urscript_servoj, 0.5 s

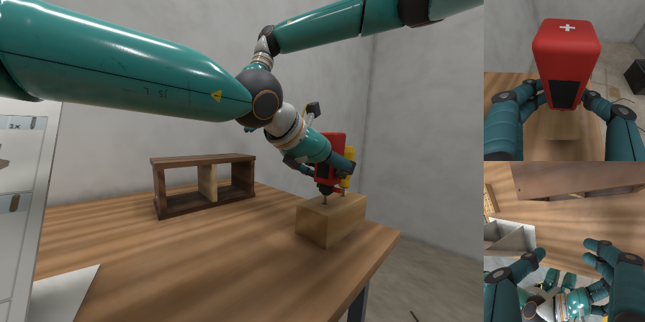R joints 134 87 -102 86 -47 80 -66, 531 -290 260, 2 42 -91, -2 -91 -42, 54, tips 0 -36 145, 12 35 147, -12 35 147. L joints 112 5 -80 82 -118 27 -65, 350 -391 145, 1 -86 -51, -100 0 -3, 35, tips 0 25 145, 12 -27 146, -12 -27 146. Torso joints 406. Base. Camera 175 -52 214, 82 -56 -14, -57 -83 0
servoj([2.3347, 1.5160, -1.7878, 1.5073, -0.8152, 1.4021, -1.1476]) # right
rq_move(146) # right
set_thumb([0.000, -0.036, 0.145]) # right
set_index([0.012, 0.035, 0.147]) # right
set_middle([-0.012, 0.035, 0.147]) # right
servoj([1.9518, 0.0850, -1.3946, 1.4366, -2.0562, 0.4785, -1.1422]) # left
rq_move(184) # left
set_thumb([0.000, 0.025, 0.145]) # left
set_index([0.012, -0.027, 0.146]) # left
set_middle([-0.012, -0.027, 0.146]) # left
set_torso([0.406])
set_base([0.000, 0.000, 0.0000])

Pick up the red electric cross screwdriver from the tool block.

servoj([2.3363, 1.5167, -1.7872, 1.5082, -0.8155, 1.4029, -1.1464]) # right
set_index([0.012, 0.036, 0.147]) # right
servoj([2.0280, 0.1120, -1.3686, 1.4605, -1.9831, 0.5013, -1.1385]) # left
rq_move(214) # left
set_thumb([0.000, -0.009, 0.127]) # left
set_index([0.012, 0.003, 0.135]) # left
set_middle([-0.012, 0.004, 0.134]) # left
